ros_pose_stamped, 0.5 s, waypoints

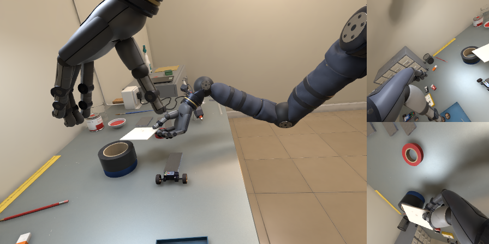R 629 -297 108, 83 56 0, 0 0 -100, 0, tips 16 41 124, 20 55 126, 5 53 125, -12 48 121, -27 50 109. L 573 34 315, 0 0 -100, -100 0 0, 96, tips 15 12 123, 21 -106 124, 4 -106 125, -13 -107 122, -28 -104 102. Camera 444 285 410, 14 -89 -43, -99 -9 -12
right_pose: {position: {x: 0.6290, y: -0.2965, z: 0.1084}, orientation: {x: -0.624, y: 0.332, z: -0.333, w: 0.624}}
right_gripper: {position: 0.0000}
right_thumb: {thumb_x: 0.0158, thumb_y: 0.0415, thumb_z: 0.1237}
right_index: {index_x: 0.0197, index_y: 0.0546, index_z: 0.1256}
right_middle: {middle_x: 0.0046, middle_y: 0.0535, middle_z: 0.1254}
right_ring: {ring_x: -0.0124, ring_y: 0.0482, ring_z: 0.1206}
right_little: {little_x: -0.0272, little_y: 0.0502, little_z: 0.1091}
left_pose: {position: {x: 0.5732, y: 0.0337, z: 0.3147}, orientation: {x: -0.707, y: 0.707, z: 0.000, w: 0.000}}
left_gripper: {position: 0.0960}
left_thumb: {thumb_x: 0.0150, thumb_y: 0.0120, thumb_z: 0.1231}
left_index: {index_x: 0.0211, index_y: -0.1056, index_z: 0.1242}
left_middle: {middle_x: 0.0040, middle_y: -0.1062, middle_z: 0.1253}
left_ring: {ring_x: -0.0126, ring_y: -0.1069, ring_z: 0.1215}
left_little: {little_x: -0.0282, little_y: -0.1044, little_z: 0.1022}

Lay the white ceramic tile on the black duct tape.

right_pose: {position: {x: 0.6937, y: -0.2729, z: 0.1069}, orientation: {x: -0.612, y: 0.354, z: -0.353, w: 0.613}}
right_thumb: {thumb_x: 0.0192, thumb_y: 0.0719, thumb_z: 0.1070}
right_index: {index_x: 0.0196, index_y: 0.0340, index_z: 0.1159}
right_middle: {middle_x: 0.0043, middle_y: 0.0424, middle_z: 0.1195}
right_ring: {ring_x: -0.0122, ring_y: 0.0473, ring_z: 0.1202}
right_little: {little_x: -0.0280, little_y: 0.0510, little_z: 0.1091}
left_pose: {position: {x: 0.5731, y: 0.0339, z: 0.3147}, orientation: {x: -0.707, y: 0.707, z: 0.000, w: 0.000}}
